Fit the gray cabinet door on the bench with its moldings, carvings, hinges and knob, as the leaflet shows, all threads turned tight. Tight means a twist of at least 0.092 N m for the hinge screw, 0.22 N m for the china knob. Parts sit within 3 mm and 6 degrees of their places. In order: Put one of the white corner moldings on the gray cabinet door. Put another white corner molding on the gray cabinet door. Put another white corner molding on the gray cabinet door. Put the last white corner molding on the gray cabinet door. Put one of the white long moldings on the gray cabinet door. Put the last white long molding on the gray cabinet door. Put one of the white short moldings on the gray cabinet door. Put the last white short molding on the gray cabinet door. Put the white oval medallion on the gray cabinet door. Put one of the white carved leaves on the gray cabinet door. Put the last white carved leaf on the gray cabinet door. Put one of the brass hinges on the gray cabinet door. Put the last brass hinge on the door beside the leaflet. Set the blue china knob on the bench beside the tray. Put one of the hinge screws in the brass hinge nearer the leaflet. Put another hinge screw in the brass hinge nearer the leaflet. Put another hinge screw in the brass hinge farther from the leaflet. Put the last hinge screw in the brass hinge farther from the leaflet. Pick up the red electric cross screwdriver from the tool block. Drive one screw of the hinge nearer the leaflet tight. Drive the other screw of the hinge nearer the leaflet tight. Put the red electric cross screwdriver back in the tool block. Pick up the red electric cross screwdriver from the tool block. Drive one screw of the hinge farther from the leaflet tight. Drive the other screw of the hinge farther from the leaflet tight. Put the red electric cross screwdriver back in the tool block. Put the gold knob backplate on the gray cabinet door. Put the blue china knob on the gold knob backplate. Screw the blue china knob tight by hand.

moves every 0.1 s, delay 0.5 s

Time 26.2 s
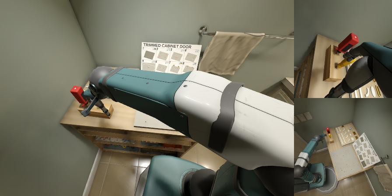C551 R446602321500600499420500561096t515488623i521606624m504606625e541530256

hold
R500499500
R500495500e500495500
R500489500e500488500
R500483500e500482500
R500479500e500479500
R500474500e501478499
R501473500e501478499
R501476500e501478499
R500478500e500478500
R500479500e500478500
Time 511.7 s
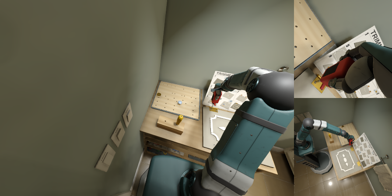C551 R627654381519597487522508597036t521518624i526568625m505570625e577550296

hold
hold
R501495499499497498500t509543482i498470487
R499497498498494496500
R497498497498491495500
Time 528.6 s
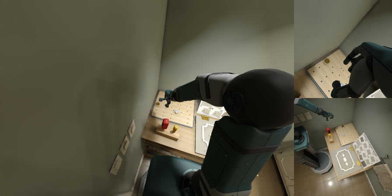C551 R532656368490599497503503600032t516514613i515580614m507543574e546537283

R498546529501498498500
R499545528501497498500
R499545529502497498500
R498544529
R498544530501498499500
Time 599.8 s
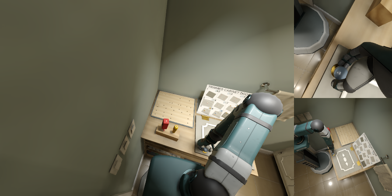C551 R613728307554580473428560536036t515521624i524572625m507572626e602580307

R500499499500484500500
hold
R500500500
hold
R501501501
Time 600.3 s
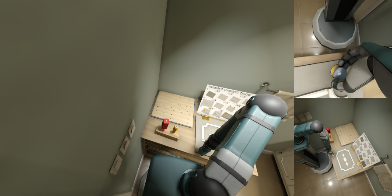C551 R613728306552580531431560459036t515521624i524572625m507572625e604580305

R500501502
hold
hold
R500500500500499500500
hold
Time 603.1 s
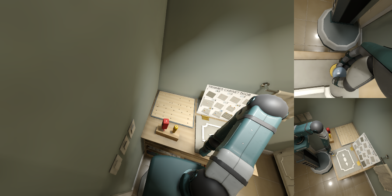C551 R613728306551580533433560457022t516526624i525562625m506565625e604580305

R500501505500533500500
R501501503500515500500
hold
hold
R502501502500513500500t510539482
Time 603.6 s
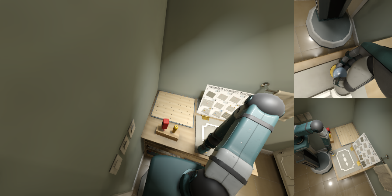C551 R612728306560580506421560492021t513527624i525561625m505565625e602580307

R502501503500526500500
R502501504500532500500
R503501503500530500500
R502501502500520500500
R502501501500509500500t514539482i495480491m500478490
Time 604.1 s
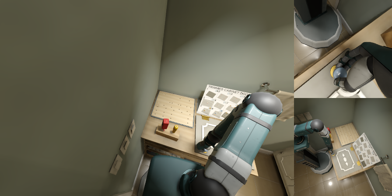C551 R612728307560580494421560509021t511527624i525561625m505565625e601580308

hold
hold
R502501502500515500500
R503501503500528500500t517539482
R504501503500534500500
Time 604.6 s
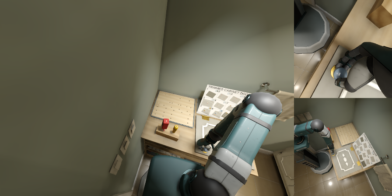C551 R613727307552580469431560541020t509527623i525560625m505565625e601580308

R504501502500533500500
R504501501500522500500t518539481i494480490
hold
Rt520539481
Ri500480491
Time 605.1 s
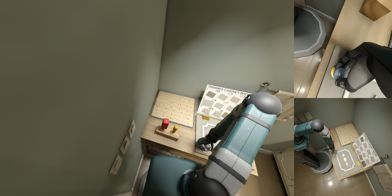C551 R613727307545580460441560553020t508527623i526560625m505565624e602581308

hold
R502501500501504500500
R502501500500515500500t520540481i498479491
R503501500500526500500
R504501501500532499500
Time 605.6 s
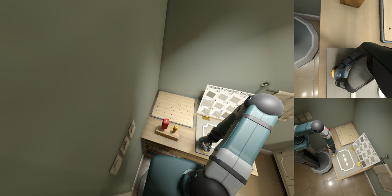C551 R613727307531580448458560568021t508527623i519561625m504565624e603581307

R502501500500532499500i494478489
R501501500500522500500
Rt521539481i493477488
hold
hold
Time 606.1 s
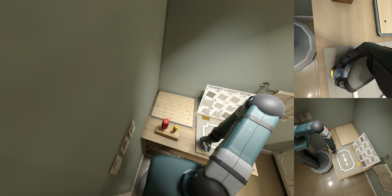C551 R614727308521580443471560574019t509528623i526560625m504564624e604581306

Rt515530489i496481492m501484493
Rt506511498i500493498m501494498
Rt500499500i501501500m500501500
Rt500497500i502503500m500503500
Rt501496500i501505500m500505500
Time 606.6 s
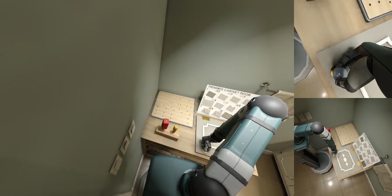C551 R614727308505580440493561579019t509529623i524561625m504564624e605582305

R500501499t505485500i501519499m501518500
Rt507484501i499517500m502515501
Rt506490501i499511500m502509501
Rt503498501
Ri499501500m501500500
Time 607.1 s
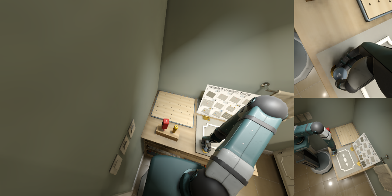C551 R614728308504580440494561579026t508525623i525565626m504567624e605582305

Ri499502500m501500500
Rt500501500
R500498500
R500488500
R500476500
R499468499501501499500i500499500
R498464498501503499500
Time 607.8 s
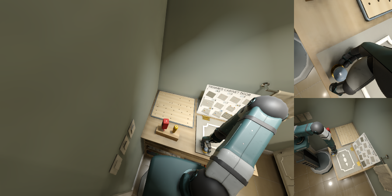C551 R614728308504580440494560579052t515513624i524579626m506580625e605582305

R497456496501508499500
R495450494501512499500
R494452492502515498500
R493458492503516498500
R493469492503517498500
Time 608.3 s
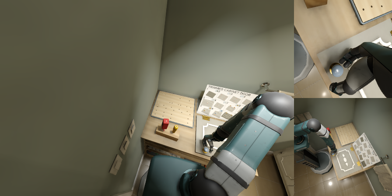C551 R613717307504580440496560580053t515513624i523581626m507580625e602574302

R493479492503517499500
R496490494502511499500
R499497498
R500500500
hold
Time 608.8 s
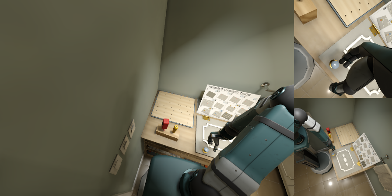C551 R610693304492583445520555581052t515513624i523580626m507580625e590550288

hold
hold
hold
hold
hold
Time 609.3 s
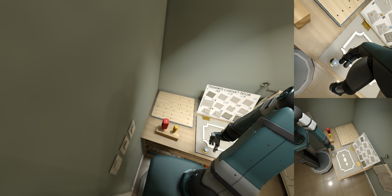C551 R608690303487584448528554580052t515513624i523580626m507580625e588548285

hold
hold
hold
hold
hold
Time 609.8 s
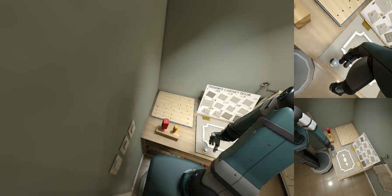C551 R608690303487584448528554580052t515513624i523580626m507580625e588548285

hold
hold
hold
hold
hold
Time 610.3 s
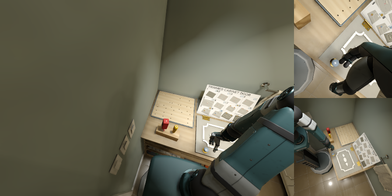C551 R608690303487584448528554580052t515513624i523580626m507580625e588548285

done
